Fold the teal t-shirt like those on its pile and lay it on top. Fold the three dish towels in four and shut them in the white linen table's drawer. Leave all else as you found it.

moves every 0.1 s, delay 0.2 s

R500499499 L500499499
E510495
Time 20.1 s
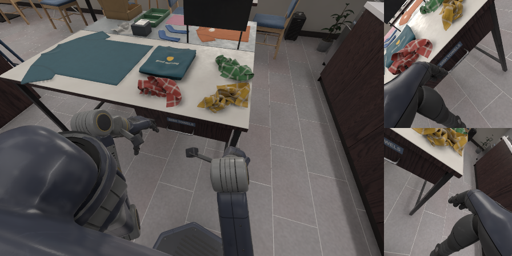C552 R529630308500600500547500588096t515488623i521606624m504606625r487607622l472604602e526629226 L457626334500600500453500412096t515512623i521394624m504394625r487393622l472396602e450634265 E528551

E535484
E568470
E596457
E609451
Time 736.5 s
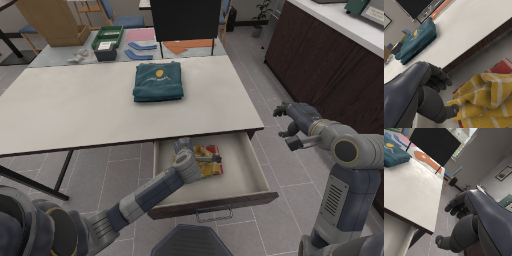C553 R572603334496591540492460591052t515513624i521580626m504580625r487581622l473583609e580629245 L495657337498598520513520403039t514480624i521426625m504426625r488426622l472424609e435632259 E505552

L493512503496500499500
L492513504496500499500
L492513503496500500500
L492513503497500500500
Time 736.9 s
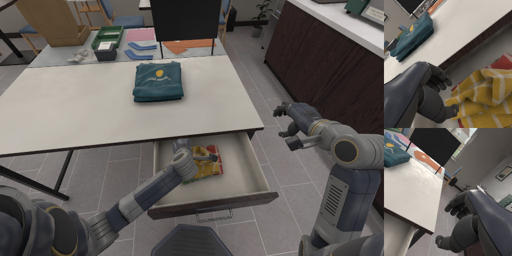C553 R572603334496591540492460591052t515513624i521580626m504580625r487581622l473583609e580629245 L493662338498599515513516402039t514480624i521426625m504426625r488426622l472424609e434632258 E505552

L492513503497500499500
L494510502497500499500
L495507502498500500500e496498505
L497503501499500500500
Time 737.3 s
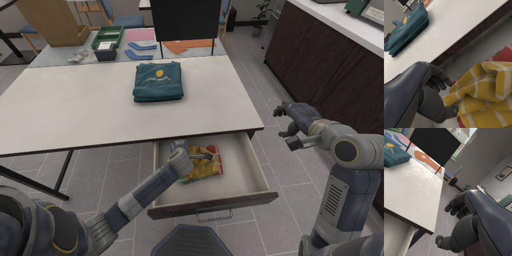C553 R572603334496591540492460591052t515513624i521580626m504580625r487581622l473583609e580629245 L490668340499599510513510401039t514480624i521426625m504426625r488426622l472424609e434632257 E505552

hold
hold
hold
hold
hold
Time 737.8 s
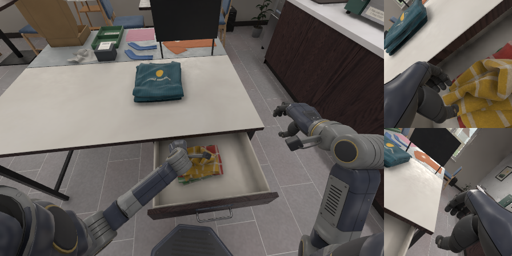C553 R572603334496591540492460591052t515513624i521580626m504580625r487581622l473583609e580629245 L489670340499600508513509401039t514480624i521426625m504426625r488426622l472424609e433631258 E505552

L500499499
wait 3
L499502500
L499505501501500500500t501499500i500501500r500501500l500501500
L498508502
L498510502502500500500
L499511502m500501500
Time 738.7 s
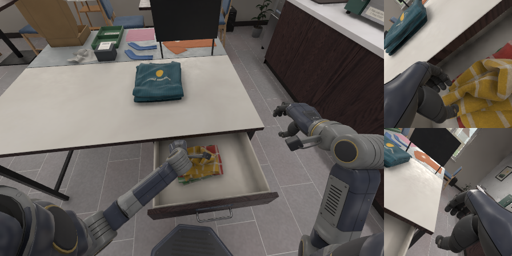C553 R572603334496591540492460591052t515513624i521580626m504580625r487581622l473583609e580629245 L489670340499600509513509401039t514480624i521426625m504426625r488426622l472424609e433631258 E505552

L499511501502500500500
L499511501
L499511500
L500508500
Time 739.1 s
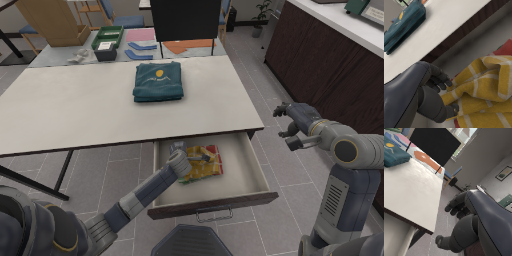C553 R572603334496591540492460591052t515513624i521580626m504580625r487581622l473583609e580629245 L488676342499599511513512402037t515479624i521427625m504427625r488426622l472425609e434632256 E505552

L500506500
hold
L499500499
hold
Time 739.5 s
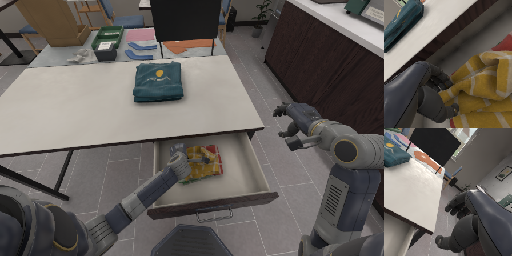C553 R572603334496591540492460591052t515513624i521580626m504580625r487581622l473583609e580629245 L488680342499599512513512402037t515479624i521427625m504427625r488427622l472425609e434632256 E505552

hold
Lt500497500i500503500m500502500r500503500l500503500
Lt500493499i500504499r500506500l500506500
Lt501485497i500508498m501504499r500506500l500506500
Lt501480495i499511498m501506499r500505500l500505500
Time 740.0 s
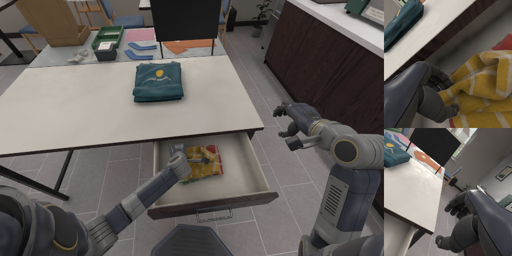C553 R572603334496591540492460591052t515513624i521580626m504580625r487581622l473583609e580629245 L488680342499599512513512402036t515479624i521428625m504428625r488427622l472425609e434632255 E505552

Lr500503500l500503500
Lt501489497i500507499m500505499r500504500l500504500
Li500505499m500505499r500505500l500505500
Lt500498500
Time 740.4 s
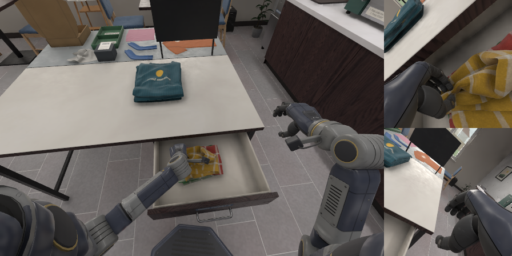C553 R572603334496591540492460591052t515513624i521580626m504580625r487581622l473583609e580629245 L488680342499599512513512402009t516460620i520439623m505434624r488434622l472432609e434632255 E505552

Lt500498500i500504500m500504500r500504500l500504500
Lt500497499i500504499r500503500
Lt500495499i500505499m500503500r500503500l500503500
Lt500493498i500506498m500503499r500503500l501503500
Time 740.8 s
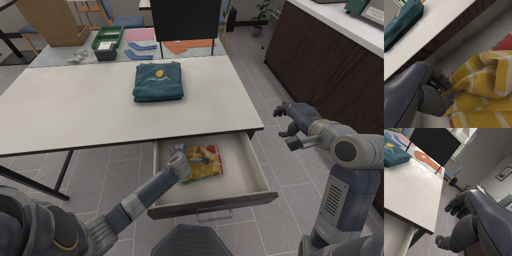C553 R572603334496591540492460591052t515513624i521580626m504580625r487581622l473583609e580629245 L488680342499599512513512402001t517456620i521442623m504439623r488439622l472437609e434632255 E505552

Li500507498m500503499
Lt501492497m500503499r500502500l500502500
Li499509497r500502500
Lm500503500l500502500
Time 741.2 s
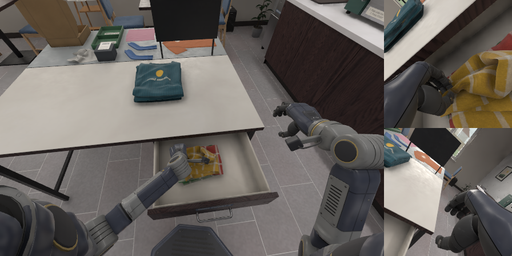C553 R572603334496591540492460591052t515513624i521580626m504580625r487581622l473583609e580629245 L488680342499599512513512402000t516456620i521442624m504441624r488442622l472440609e434632255 E505552

hold
Lt501491497r500501500
Li500510497m500503499
Lr500501500l500501500
Lt501490496i500511497m500504499r500501500
Lr500502500l500501500
Lm500504499l500501500
Lt501489495i499511496m500504498l500502500
L500496498r500501500
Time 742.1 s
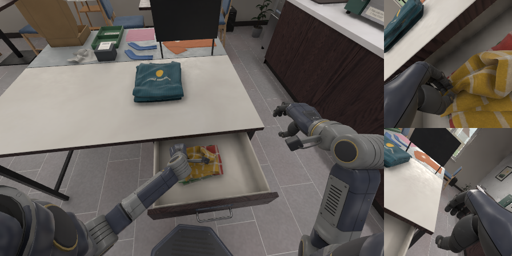C553 R572603334496591540492460591052t515513624i521580626m504580625r487581622l473583609e580629245 L488680342499599512513512402000t516456621i521442625m504444624r488446622l472444609e434632255 E505552

L500492497e498500502
L501488497m500504499
L501484497501500500500
L502483496
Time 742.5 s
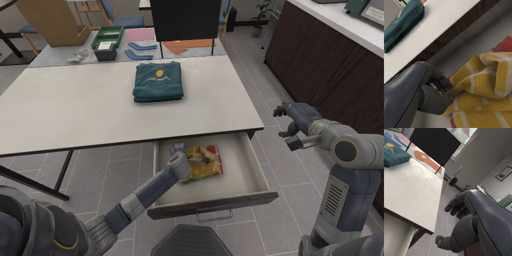C553 R572603334496591540492460591052t515513624i521580626m504580625r487581622l473583609e580629245 L488677342499599512513512402000t516456621i521442625m504444624r488447622l472446609e434632256 E505552

L502483495t501488495i499512496
L503483495
L503484496r500501500
L503484497501500501500t501487495
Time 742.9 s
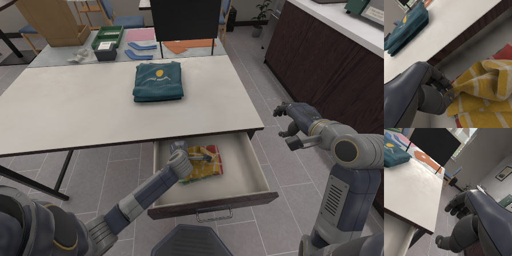C553 R572602334496591540492459591052t515513624i521580626m504580625r487581622l473583609e580629245 L489670340499599513513513402000t516456621i520442625m504445624r488447622l472446609e434632255 E505552

L504484497m501504498l500501500
L504484497
L504484496i500513495r500501500
L504484496501500500500
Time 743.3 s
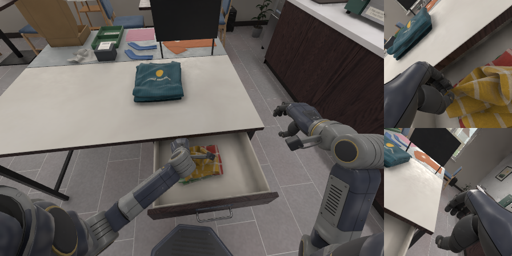C553 R572603334496591540492460591052t515513624i521580626m504580625r487581622l473583609e580629245 L491664339498599514513514402000t516456622i520442626m504445624r488448622l472446609e434632258 E505552

L505484497e498497512
L506484497501500500500e498496514
L506485497e500496514
L507485497501500500500e501497514
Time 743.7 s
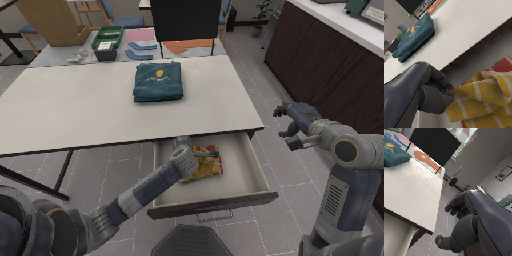C553 R572603334496591540492459591052t515513624i521580626m504580625r487581622l473583609e580629245 L494656338498599515513515402000t516456622i521443626m505445625r488449622l472447609e434631262 E505552

L507485497e502497515
L508485497e503496516
L508485498501500500500e504495516
L509485498e504495516
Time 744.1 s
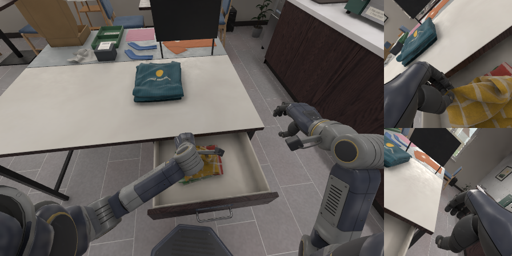C553 R572603334496591540492460591052t515513624i521580626m504580625r487581622l473583609e580629245 L497650337498599516513516402000t516456622i521443626m505445625r488449622l472447609e435629268 E505552

L509486498e505495516
L507488498e505495513
L505491498501500500500e503497508
hold
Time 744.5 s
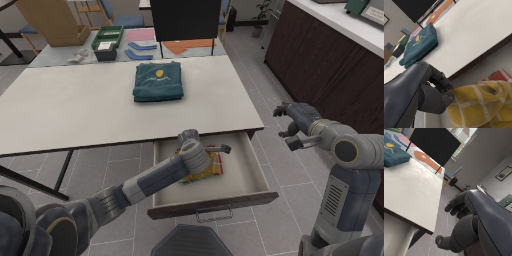C553 R572603334496591540492460591052t515513624i521580626m504580625r487581622l473583609e580629245 L501644336497599516513517402000t516456622i521443626m505445625r488449622l472447609e437627275 E505552

hold
hold
hold
hold
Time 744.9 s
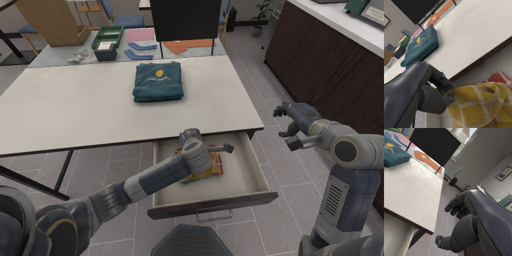C553 R572603334496591540492460591052t515513624i521580626m504580625r487581622l473583609e580629245 L502642336498598517513518402000t516456622i521443626m505445625r488449622l472447609e438626277 E505552

L499500500
hold
hold
hold
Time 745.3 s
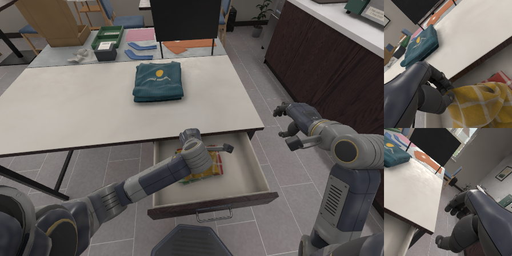C553 R572603334496591540492460591052t515513624i521580626m504580625r487581622l473583609e580629245 L502642336497598517513517402000t516456622i521443626m505445625r488449622l472447609e438626277 E505552

L504495500501501500500
L510489500502502500500
L515483501503502500500
L518479501504503500500
L517477501504504500500
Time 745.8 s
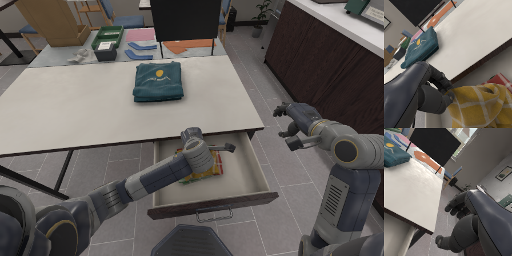C553 R572603334496591540492460591052t515513624i521580626m504580625r487581622l473583609e580629245 L503641337498598518512518402000t516456622i521443626m505445625r488449622l472447609e439625280 E505552

L515476501504503500500
L513476501504503500500
L511477501504504500500e508489517
L508477501505504500500e505489515
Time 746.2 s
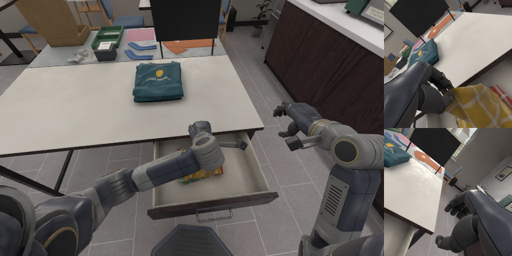C553 R572603334496591540492460591052t515513624i521580626m504580625r487581622l473583609e580629245 L512630338498597525507525403000t516456622i521443626m505445625r488449622l472447609e444621288 E505552

L506477501505503500500
L503477500504503500500
L501476500504504500500
L498476500504504500500
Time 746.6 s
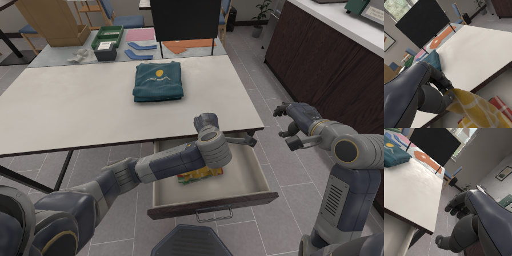C553 R572603334496591540492460591052t515513624i521580626m504580625r487581622l473583609e580629245 L516620339499595531502531405000t516456622i521443626m505445625r488449622l472447609e447617294 E505552

L495476500504504499500
L492476499505504499500
L490476499505504500500e491493507
L488476499504504500500e489492508
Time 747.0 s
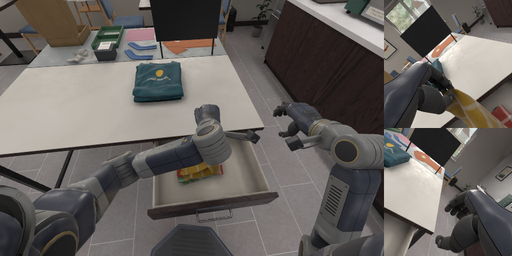C553 R572603334496591540492459591052t515513624i521580626m504580625r487581622l473583609e580629245 L516610340502593537496537407000t516456622i521443626m505445625r488449622l472447609e447614297 E505552

L486476499504504499500
L485476499505504499500
L485476499505505500500
L485476499504505500500
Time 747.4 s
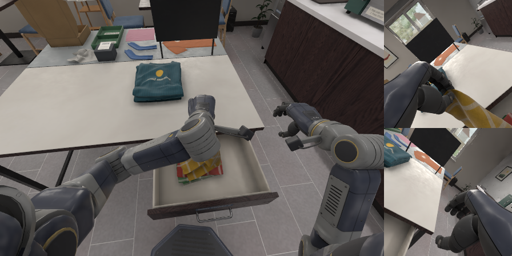C553 R572603334496591540492460591052t515513624i521580626m504580625r487581622l473583609e580629245 L511599340505590543491543410000t516456622i521443626m505445625r488449622l472447609e443611300 E505552

L485477500504504499500
L485477500504504499500
L485477500503504499500
L485478500503503499500e488491505
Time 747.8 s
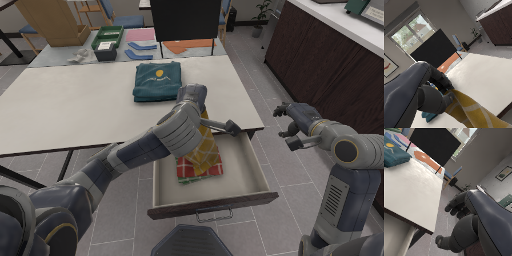C553 R572603334496591540492460591052t515513624i521580626m504580625r487581622l473583609e580629245 L505589340509587548485549414000t516456622i521443626m505445625r488449622l472447609e438609301 E505552

L484479500503503500500m500505498
L483479501502504500500
L483479501502504499500
L482479500503503499500t502487494
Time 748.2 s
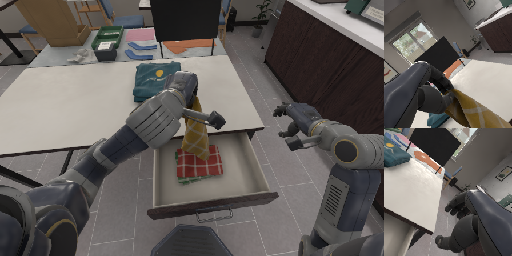C553 R572603334496591540492459591052t515513624i521580626m504580625r487581622l473583609e580629245 L498579341512585552481553417000t516456622i521443626m505445625r488449622l472447609e433606303 E505552

L483480501503503499500
L486484501502503499500
L489489500501502500500
L494494499501501500500
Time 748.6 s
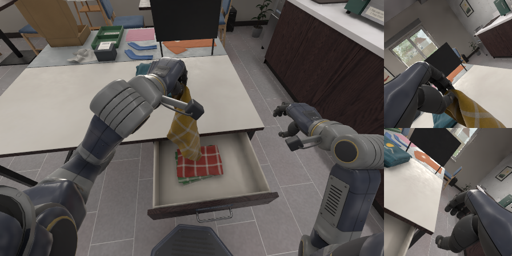C553 R572603334496591540492459591052t515513624i521580626m504580625r487581622l473583609e580629245 L491570342516583554477556421000t516456622i521443625m505445625r488449622l472447609e429603303 E505552

hold
hold
hold
hold
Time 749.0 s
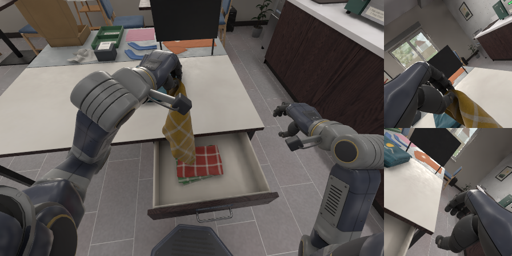C553 R572603334496591540492460591052t515513624i521580626m504580625r487581622l473583609e580629245 L488567342517582555475557422000t516456622i521443625m505445625r488449622l472447609e427602303 E505552

hold
R499496499 L499497499
R499490499e501491501 L500490499e498490500
R500482499e499482500 L500482499e498481500
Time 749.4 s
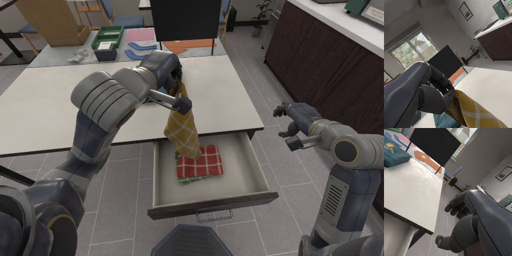C553 R572603334496591540492460591052t515513624i521580626m504580625r487581622l473583609e580629245 L488567342517582555475557422000t516456622i521443625m505445625r488449622l472447609e427602303 E505552

R500476499e502477501 L499476498e500476501
R499474498e505477503 L499474498e501475503
R499476499e504478503 L500476499e501477502
R500479499e501479501 L500478499e500479500
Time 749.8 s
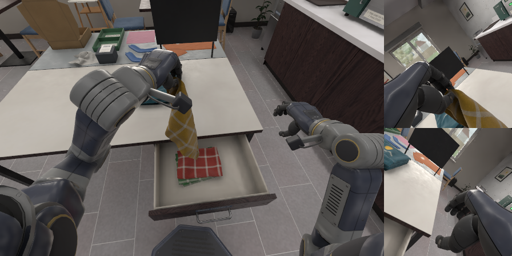C553 R572602334496591540492459591052t515513624i521580626m504580625r487581622l473583609e581628245 L488566342517582555475557422000t516456622i521443625m505445625r488449622l472447609e426601304 E505552

R500481499e499480499 L500480499e500481499
R500480499e499480499 L499480499e500481499
R500481499e498481499 L499482498e499483497
R499487499e493484496 L499487498e498488494
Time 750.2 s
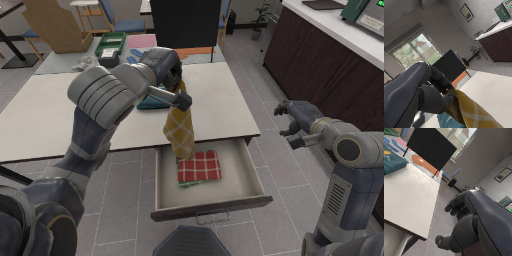C553 R572601334496591540492460591052t515513624i521580626m504580625r487581622l473583609e582628246 L488566342517582555475557422000t516456622i521443625m505445625r488449622l472447609e427600305 E505552

R499495499e494492497 L500494499
hold
R500499499
hold
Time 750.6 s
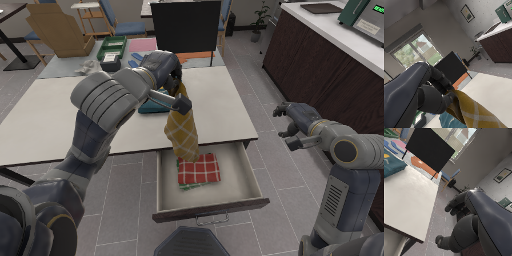C553 R572603334496591540492460591052t515513624i521580626m504580625r487581622l473583609e580629244 L488568342517582555475557422000t516456622i521443625m505445625r488449622l472447609e426602303 E505552

hold
hold
L499499498
hold
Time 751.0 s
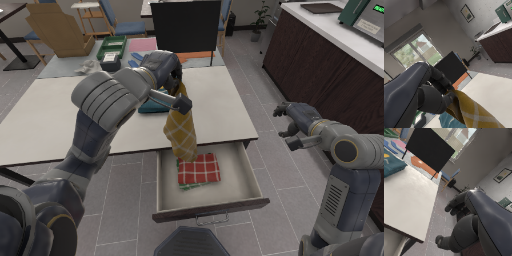C553 R572603334496591540492460591052t515513624i521580626m504580625r487581622l473583609e580629244 L488567342517582555475557422000t516456622i521443625m505445625r488449622l472447609e426602303 E505552

hold
hold
hold
hold
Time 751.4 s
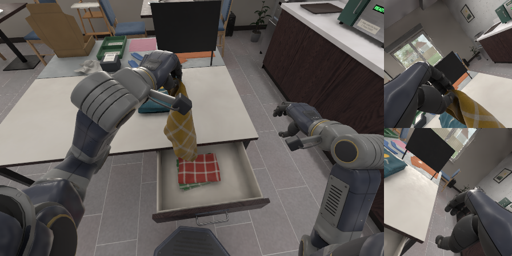C553 R572602334496591540492459591052t515513624i521580626m504580625r487581622l473583609e580629245 L488567342517582555475557422000t516456622i521443625m505445625r488449622l472447609e426602303 E505552

hold
hold
hold
hold
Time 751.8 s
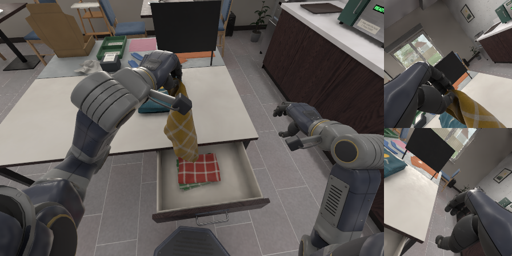C553 R572602334496591540492460591052t515513624i521580626m504580625r487581622l473583609e580629245 L488567342517582555475557422000t516456622i521443625m505445625r488449622l472447609e426602303 E505552

hold
hold
hold
hold
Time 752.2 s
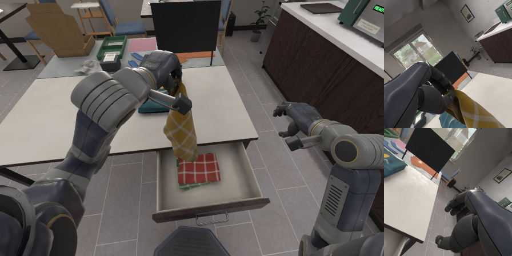C553 R572602334496591540492460591052t515513624i521580626m504580625r487581622l473583609e580629245 L488567342517582555475557422000t516456622i521443625m505445625r488449622l472447609e426602303 E505552

hold
hold
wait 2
R500497499e500497500 L500496499e500497500
R500490499e500490500 L500489499e500490500
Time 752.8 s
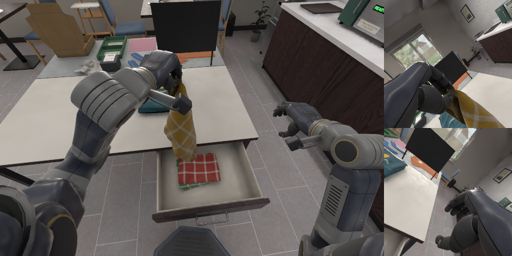C553 R572602334496591540492460591052t515513624i521580626m504580625r487581622l473583609e580629245 L488567342517582555475557422000t516456622i521443625m505445625r488449622l472447609e426602303 E505552

R499482499e501482501 L499482498e500483500
R499478498e501479501 L499479498e500480500
R499480498e498480500 L500481498e499481498
R500487499e498486499 L500487499e499488498
